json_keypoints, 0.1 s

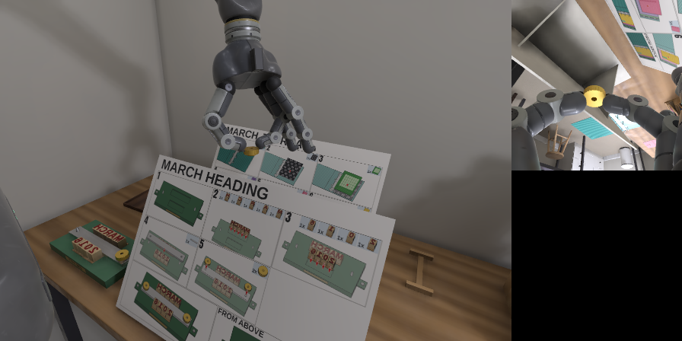R 497 30 1096, -11 -25 -96, 90 -44 1, 17, tips 0 -24 158, 30 95 177, 0 17 160, -30 96 176. Base. Camera 159 -292 1265, 67 62 -42, 69 -73 2
{"arm": {"points": [509.9, 59.4, 1211.6, 480.0, 37.8, 1096.0, 513.1, 21.5, 1096.3], "thumb": [0.0, -23.7, 158.3], "index": [30.3, 94.8, 176.5], "middle": [0.0, 16.6, 159.9], "ring": [-30.3, 95.8, 176.2]}, "base": [0.0, 0.0, 0.000]}

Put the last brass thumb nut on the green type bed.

{"arm": {"points": [465.3, 130.8, 1219.4, 452.2, 99.4, 1103.8, 474.5, 98.0, 1103.8], "thumb": [0.0, -16.9, 155.1], "index": [30.3, 95.3, 176.0], "middle": [0.0, 7.1, 154.9], "ring": [-30.3, 95.9, 176.1]}}
